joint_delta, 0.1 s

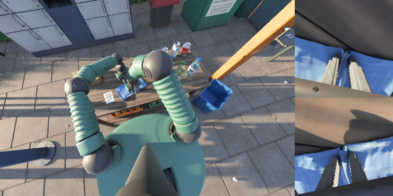R joints -23 42 3 109 -7 20 9, 476 -4 835, 15 6 -99, -38 93 0, 22. L joints 11 74 55 68 -51 69 -116, 556 30 836, -14 -6 -99, 38 -92 0, 20. Torso joints 639. Base. Camera 86 -15 1600, 35 -10 -93, -28 -96 0

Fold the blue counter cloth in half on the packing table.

R500503500497500501500491 L499502499499500499500493 B500500500
